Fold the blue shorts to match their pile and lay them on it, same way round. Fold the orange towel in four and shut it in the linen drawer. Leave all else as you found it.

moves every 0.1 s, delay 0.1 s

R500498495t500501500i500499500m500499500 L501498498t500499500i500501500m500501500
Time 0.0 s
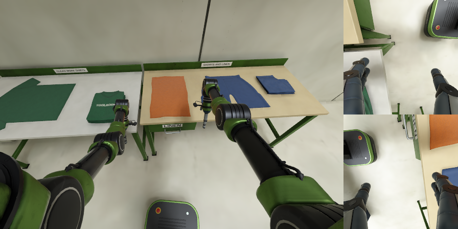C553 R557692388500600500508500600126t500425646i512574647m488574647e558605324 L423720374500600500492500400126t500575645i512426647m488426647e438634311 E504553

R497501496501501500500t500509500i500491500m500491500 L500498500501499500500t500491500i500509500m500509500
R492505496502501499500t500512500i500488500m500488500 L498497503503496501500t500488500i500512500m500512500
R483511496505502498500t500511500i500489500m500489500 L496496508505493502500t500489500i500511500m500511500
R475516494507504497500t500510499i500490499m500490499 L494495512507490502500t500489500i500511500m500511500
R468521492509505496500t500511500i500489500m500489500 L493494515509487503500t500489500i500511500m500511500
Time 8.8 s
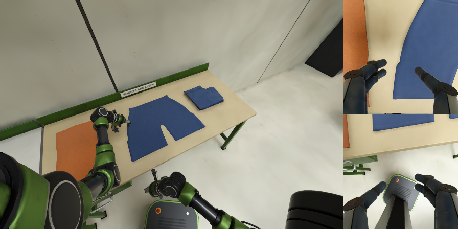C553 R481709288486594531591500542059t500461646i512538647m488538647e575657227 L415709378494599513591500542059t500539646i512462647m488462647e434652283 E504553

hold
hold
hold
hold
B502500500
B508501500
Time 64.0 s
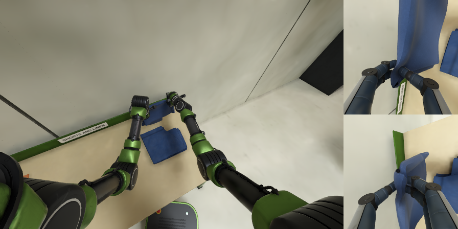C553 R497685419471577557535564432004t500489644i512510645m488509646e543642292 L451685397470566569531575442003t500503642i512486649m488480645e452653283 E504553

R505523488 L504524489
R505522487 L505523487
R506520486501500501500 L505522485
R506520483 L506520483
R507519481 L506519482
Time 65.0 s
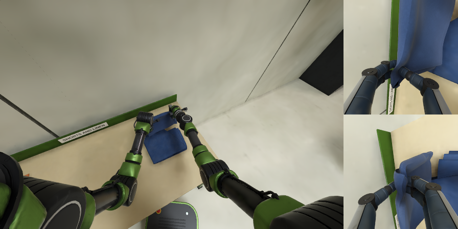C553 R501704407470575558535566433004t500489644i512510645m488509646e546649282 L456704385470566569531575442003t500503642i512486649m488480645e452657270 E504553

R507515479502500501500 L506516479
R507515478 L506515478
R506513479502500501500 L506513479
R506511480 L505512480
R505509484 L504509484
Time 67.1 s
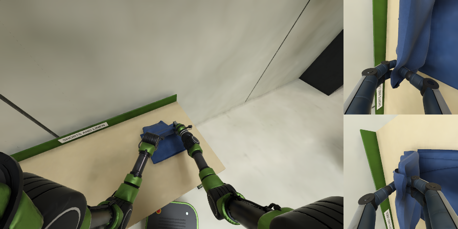C553 R509722382468571562532570436004t500489644i512510644m488509646e552657261 L464721360470566569531575442003t500503642i512486649m488480645e449660250 E504553

R510513479501500501500 L509514478
R510514478 L509514478
R510514478502500501500 L509514478
R510514478 L510514478
R510514479 L510515478
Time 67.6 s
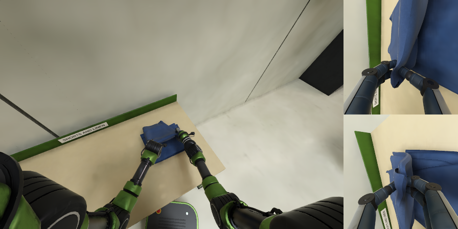C553 R513727374467570563532571437004t500489644i512510644m488509646e554659254 L467727352470566569531575442003t500503642i512486649m488480645e446660245 E504553

R510514479501500500500 L510514478
R511514479502500501500 L510515478
R511514479503500501500 L509515478501500501500
R510514480503500501500 L509514480
R509512482503500501500 L508512482502501501500
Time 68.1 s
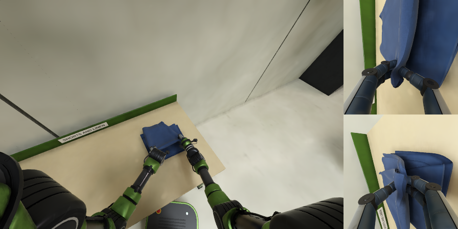C553 R518734365467568565531573440004t500489644i512510644m488509646e556659249 L472734343469565570530576443003t500503642i512486649m488480645e444659241 E504553

R507510485 L507510485
R506508489502500501500 L505508488
L503505493
hold
hold
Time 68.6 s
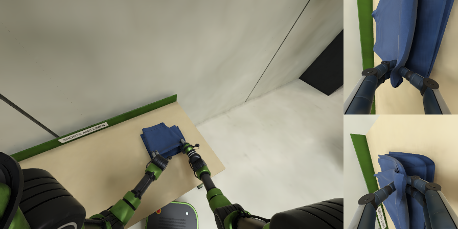C553 R520738361466566567530575441004t500489644i512510644m488509646e556659248 L474738339470564571530577443003t500503642i512486649m488480645e443659240 E504553

R500499499
L500499498
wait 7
R501499498 L500500498
R501500496 L500500496501499501500
R501501493501500501500 L500501493
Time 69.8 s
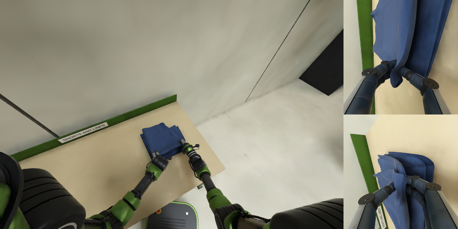C553 R520738361466566567530575441004t500489644i512510644m488509646e557660247 L474738339470564571530577443003t500503642i512486649m488480645e443659240 E504553

R500502492502500501500 L500502491502500501500
R500502490502500501500 L500502490
R500502489502500501500 L500503489502500501500
R501503489502500501500 L500503489
R501503490502500501500 L500503489501500501500
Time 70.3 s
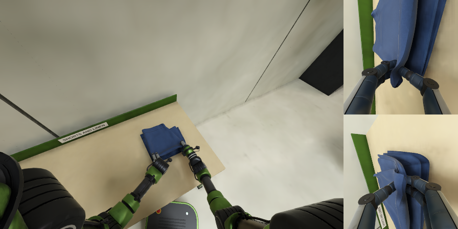C553 R520739357465564568529577443004t500489644i512510644m488509646e557660245 L474739335468562572529579445003t500503642i512486649m488480645e441659238 E504553

R500502492502500501500 L500502491
R500501494 L500501493501500500500
R500500496
hold
hold
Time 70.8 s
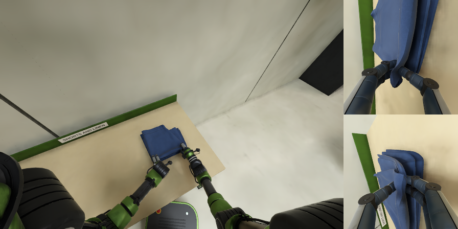C553 R520740355464563569529578444004t500489644i512510644m488509646e557660244 L475740333468561573529579446003t500503642i512486649m488480645e440659237 E504553

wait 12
Rt500518491i500490496m500485493 Lt500486492i500525488m500508497
Rt500501498i500504500m500502498 Lt500505500i500506495m500499500
R500498499t500483501i500519502m500519501 Lt500525504i500487498m500490502
Rt500477502i500522502m500523501 Lt500527504i500481498m500488502
R500499499t500476501i500521501m500524500 Lt500530502i500477499m500488502
Rt500488501i500511501m500512500 Lt500515500i500487499m500494500
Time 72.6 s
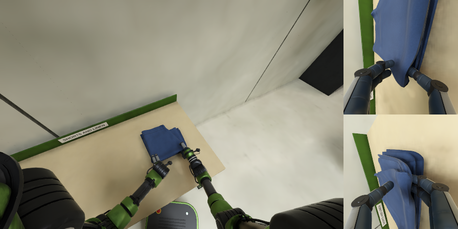C553 R520739355464562569529578445043t500469645i512529647m488529647e557660244 L474740333468561573529579446041t500529646i512471647m488469647e440659237 E504553

Rt500497500i500504500m500504500 L500499500t500506500i500496500
hold
R500499499
L500498499t500499500
R500498499
R500498499
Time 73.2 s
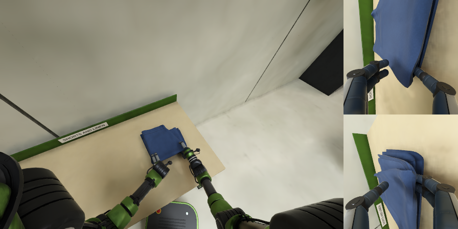C553 R520739355464562569529578445051t500466645i512533647m488534647e557660244 L474739333468561573529579446051t500535646i512467647m488467646e440659237 E504553

R500498499 L500498499
hold
R500498499 L500498499
hold
R500497499499500500500 L500497499
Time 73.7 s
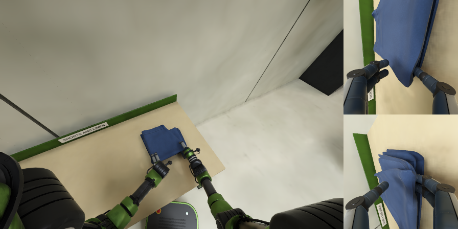C553 R520739355464562569529578445051t500466645i512533647m488534647e557660244 L474739333468561573529579446051t500535646i512467647m488467646e439659237 E504553

R500496499497500499500 L500495499499500499500
R501494496496500498500 L501494496498500499500
R503494492496500498500 L503495492497500499500
R505494488497500498500 L506495488497500499500
R508495485497500498500 L507495486498500499500
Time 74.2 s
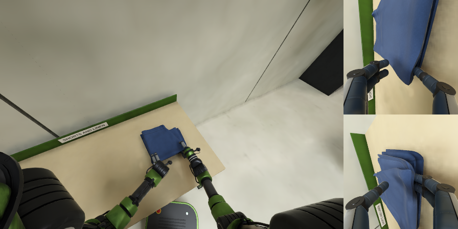C553 R521737354465566567530575441051t500466645i512533647m488534647e558660239 L475737331469563571530578444050t500535646i512467647m488467646e439659236 E504553

R508496484 L508496484498500499500
R509496483498500499500 L508496483498500499500
R508494484498500499500 L508495483498500499500
R508493484497500498500 L507493484498500499500
R507491485497500498500 L507491485498500499500
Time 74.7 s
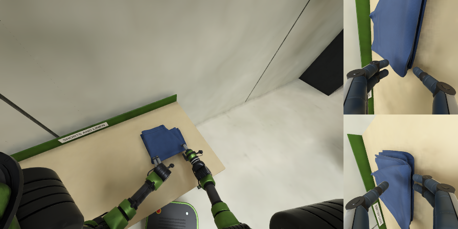C553 R524735347467569564532572438051t500466645i512533647m488534647e559659230 L478735325470566569531575442050t500535646i512467647m488467646e435658235 E504553

R507489485497500498500 L507490485498500499500
R507488486497501499500 L507488486498500499500
R507487487497501499500 L507488486498500499500
R506487488497500499500 L506487488498500499500
R505488489 L505488489
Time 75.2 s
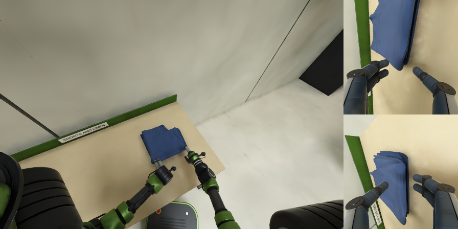C553 R527731341469573561533568435051t500466645i512533647m488534647e560658221 L482731319471568567532573440050t500534646i512467647m488467646e432657234 E504553

R504489491498500499500 L504489491499500499500
R503492492 L503492493
R502494495499500499500 L502495495
hold
hold
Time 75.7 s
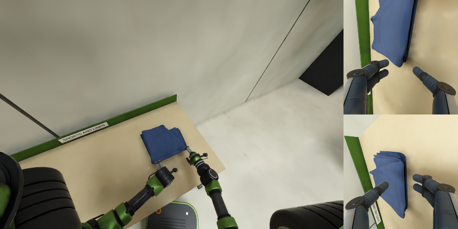C553 R529727338470575559534566433051t500466645i512533647m488534647e561657217 L483727316472569566532572439050t500534646i512467647m488467646e431657233 E504553

hold
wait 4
R499500500
hold
hold
hold
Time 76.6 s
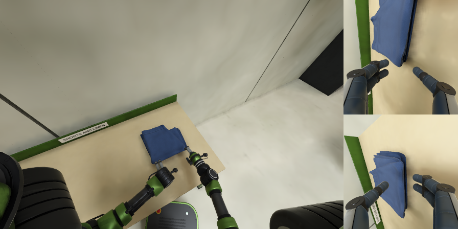C553 R529727338470575559534566433051t500466645i512533647m488534647e561657217 L483727316472569566532572439050t500534646i512467647m488467646e431657233 E504553

R500497502501499499500t500497500i500502500m500502500 L500497504500498498500t500502500i500497500m500497500
R500494505503497497500 L500495508501495496500
R500489509505495495500t500498500i500502500 L500492514502491494500t500502500
R500487512507493493500 L500490519503488492500
R500485514508492492500 L500488524503485490500
R500484515509491491500 L499487526504483489500
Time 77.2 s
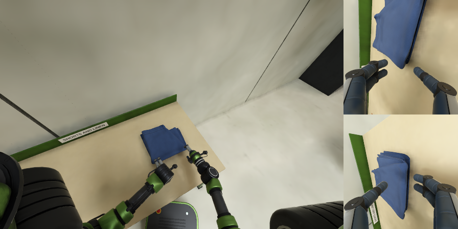C553 R529724341471573561543567440055t500463645i512535647m488535647e560658219 L483725321470570565545570444055t500536646i512464647m488464646e434658234 E504553

R499484515510490490500 L498486527504482488500
R498485514510489489500 L496486527504482488500
R497486513509489489500 L494486527504482488500
R497487513508488489500 L493486527504482488500
R498488511508488488500 L492487527504482488500
